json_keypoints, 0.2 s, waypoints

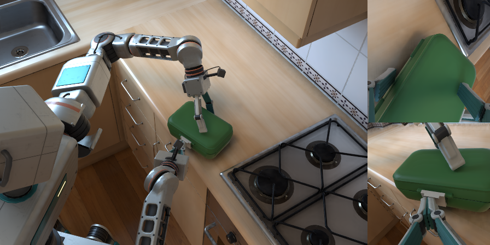R 425 394 47, -1 88 -47, 100 1 0, 0. L 492 498 59, 37 -43 -82, -7 -90 44, 117. Camera 645 -417 1205, -16 61 -78, 97 25 0
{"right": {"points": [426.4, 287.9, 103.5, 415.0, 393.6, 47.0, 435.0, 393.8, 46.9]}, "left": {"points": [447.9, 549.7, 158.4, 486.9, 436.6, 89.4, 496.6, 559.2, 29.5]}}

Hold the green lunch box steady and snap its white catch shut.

{"right": {"points": [415.3, 263.8, 101.8, 406.2, 370.1, 46.1, 426.5, 369.9, 46.1]}, "left": {"points": [449.5, 547.7, 151.8, 485.7, 439.4, 77.1, 496.1, 557.6, 23.8]}}
